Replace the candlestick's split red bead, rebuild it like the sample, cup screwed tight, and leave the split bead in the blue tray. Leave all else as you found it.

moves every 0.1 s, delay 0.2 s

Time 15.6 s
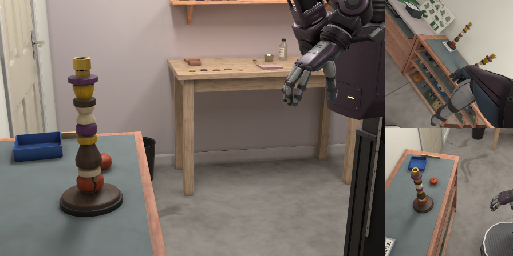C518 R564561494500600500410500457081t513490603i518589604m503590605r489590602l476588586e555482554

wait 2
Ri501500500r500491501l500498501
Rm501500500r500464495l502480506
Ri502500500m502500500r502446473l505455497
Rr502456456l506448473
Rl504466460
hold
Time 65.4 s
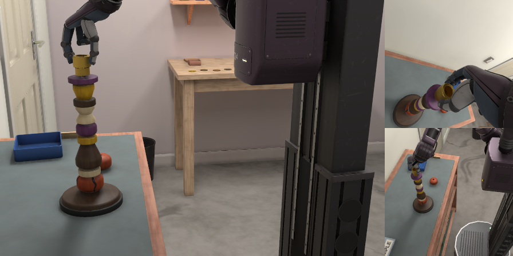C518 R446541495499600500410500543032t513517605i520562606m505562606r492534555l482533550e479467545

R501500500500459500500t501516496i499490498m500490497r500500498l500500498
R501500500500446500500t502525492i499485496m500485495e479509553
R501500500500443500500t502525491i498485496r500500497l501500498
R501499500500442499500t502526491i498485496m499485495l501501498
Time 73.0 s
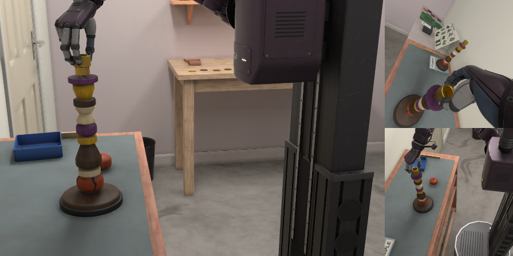C518 R446540495500600500459500409032t513517605i520561605m505562605r492534549l482533544e463485582

R502500498501551500500t500496500i500504500m500502500l500498502
R501499498500555501500i501500500r500501504l500499504
R501499499500558501500t500501500i500499500m500499500r500500503e514477452
R501499500500558501500r500500504e517479447
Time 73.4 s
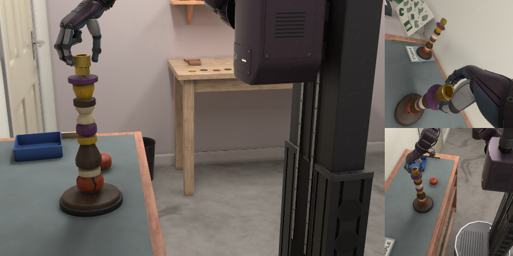C518 R446540495500600500407500462041t513513605i520566605m505566605r492534552l482532547e468475571

R501500500501555500500r500500502l501500501e523480446
R501500499501549500500t500503500i500498500m500498500r500500502l500500502e527483447
R502500499500535500500t500505500i500495500m500495500
R502499499500518501500
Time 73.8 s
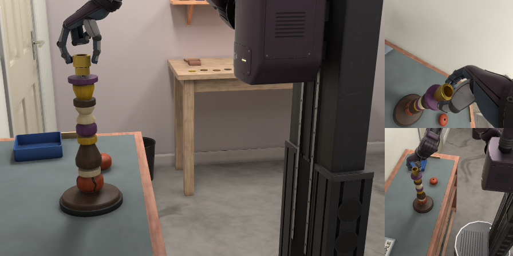C518 R446540495500600500404500528039t513514605i520565605m505565605r492534555l482532549e477467550

Rt499505500i500495500m500495500
R501500501500498500500t499504500i500501500m500501500
R501500500500480499500t500507499i499498500m500497499r500500499
R501500500500459500500t501517496i499493499m500493498r500500498l501501498e493497534
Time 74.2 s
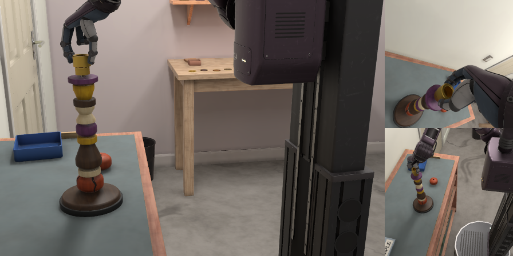C518 R446540495500600500409500541032t513517605i520562605m505562606r492534556l482532550e479467545

R501500501500446500500t502525492i499487497m499487496r500500497e482507551
R501499501500442500500t502525491i499487497m500487496
R500499500500442499500t501526491i498485496m500484495r500500498l500500498
R501499499500442500500m500485495r500500498
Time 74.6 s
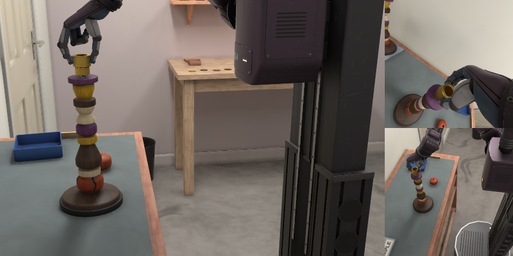C518 R446540495500600500403500475028t514520604i520561605m505561605r492534553l482533548e472469563

R501498499499444500500r500500498l500500498
R501498498499446500500r500500498l500500498
R501497499499461500500e484536521
R501497499499481500500m500486495r500500498l500501498
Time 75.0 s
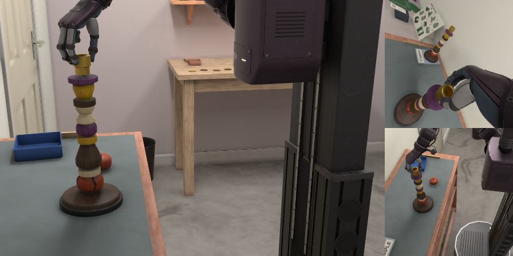C518 R446540495500600501450501413028t514520605i520560605m505561605r492534551l482533546e465481580

hold
hold
Rt500526491i499488497m500487496r500500499l500500499
R501499498500501500500t500513497i500494499m500494498
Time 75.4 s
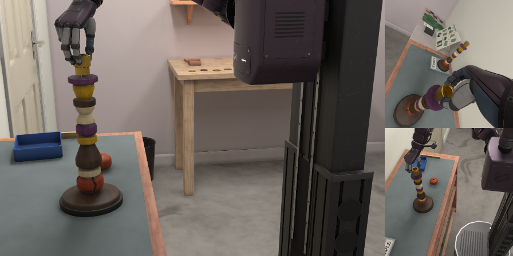C518 R446540495500600500465500406028t514520605i520560605m505561605r492534549l482534544e463487582

R502500498500502500500t500499500i500501500m500501500r500500501l500500501
R502500499500504500500t500498500i499503500m500502500r500500501l500500501
R502500499500509500500t500496500i499505500m500504500
R501500499500524500500t500494500i500506500m500505500r500500502l500500501
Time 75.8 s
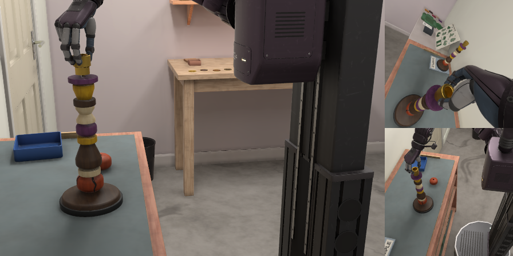C518 R446540495500600500462500407032t514517605i520562605m505562606r492534549l482534544e463487582

R501500499501540500500i500503500m500504500
R502500499501551500500t499498500i501500500m500501500l500500501
R502500498500556501500i500499500m500499500r500500502l501498503
R501499499500558501500e514477452
